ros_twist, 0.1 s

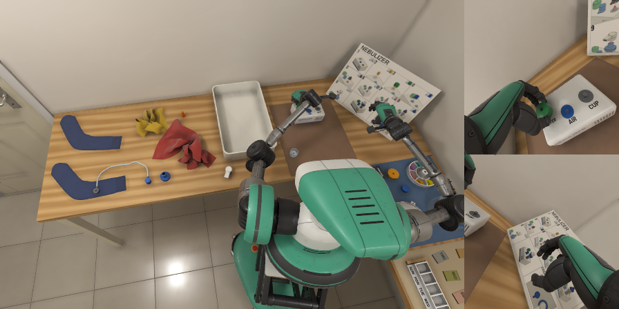R 619 -308 1016, 45 -7 -89, 89 17 43, 39, tips 15 20 124, 24 73 125, 7 74 125, -10 40 66, -22 39 60. L 688 15 946, 4 -2 -100, -97 -24 -3, 24, tips 16 -27 124, 24 -66 125, 3 -65 124, -10 -43 56, -22 -42 51. Base. Camera -201 271 1997, 47 5 -88, 12 -99 1

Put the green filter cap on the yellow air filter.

right_twist: {linear: {x: 0.000, y: 0.000, z: 0.000}, angular: {x: 0.00, y: 0.00, z: 0.00}}
right_gripper: {position: 0.039}
right_thumb: {thumb_x: 0.000, thumb_y: 0.000, thumb_z: 0.000}
right_index: {index_x: 0.000, index_y: 0.000, index_z: 0.000}
right_middle: {middle_x: 0.000, middle_y: 0.000, middle_z: 0.000}
right_ring: {ring_x: 0.000, ring_y: 0.000, ring_z: 0.000}
right_little: {little_x: 0.000, little_y: 0.000, little_z: 0.000}
left_twist: {linear: {x: 0.003, y: -0.002, z: -0.018}, angular: {x: 0.00, y: 0.00, z: 0.00}}
left_gripper: {position: 0.009}
left_thumb: {thumb_x: 0.000, thumb_y: 0.000, thumb_z: 0.000}
left_index: {index_x: 0.000, index_y: 0.000, index_z: 0.000}
left_middle: {middle_x: 0.000, middle_y: 0.000, middle_z: 0.000}
left_ring: {ring_x: 0.000, ring_y: 0.000, ring_z: 0.000}
left_little: {little_x: 0.000, little_y: 0.000, little_z: 0.000}
cmd_vel: {linear: {x: 0.000, y: 0.000}, angular: {z: 0.00}}
